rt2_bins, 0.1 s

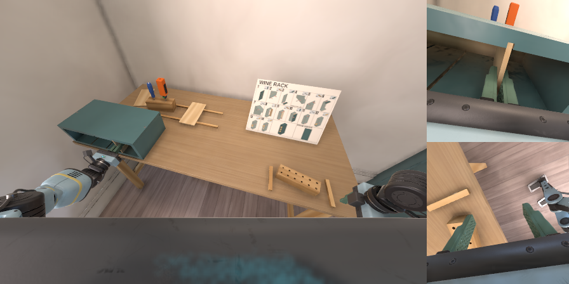R 252 -455 121, 0 0 -100, -90 43 0, 80. L 605 491 67, 96 -28 0, -28 -96 0, 5. Base. Head 0 50. Camera 125 1 651, 64 0 -77, 0 -100 0

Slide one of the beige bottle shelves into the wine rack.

0 128 128 128 128 128 128 70 128 128 128 128 128 128 255 128 128 128 128 128
